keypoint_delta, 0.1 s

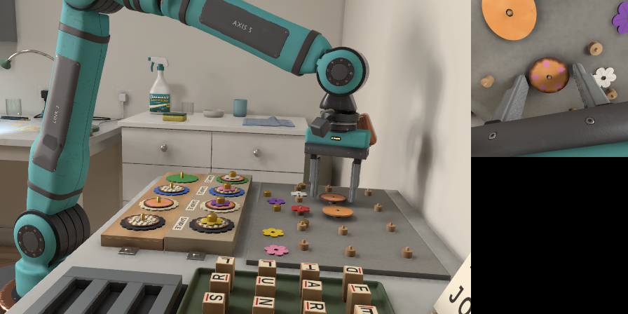R 191 235 826, 0 100 0, -93 0 36, 60. Camera 264, 1 21 98, 100 -3 0

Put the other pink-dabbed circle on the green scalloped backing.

R500500499486500505512500495
